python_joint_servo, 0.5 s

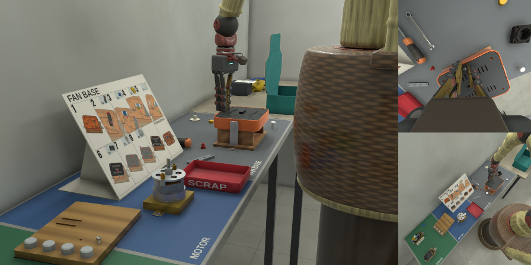R joints 27 34 39 81 1 25 -12, 546 -260 120, 0 0 -100, -26 -96 0, 16. Torso joints 413. Base. Camera -88 995 414, 49 -83 -27, -86 -51 0
arm.servo_j([0.470, 0.598, 0.678, 1.412, 0.011, 0.444, -0.214])
arm.gripper.move(0.016)
torso.move(0.413)
base.move(0.000, 0.000, 0.000)

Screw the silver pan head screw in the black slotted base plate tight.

arm.servo_j([0.465, 0.594, 0.683, 1.414, 0.008, 0.446, -1.262])
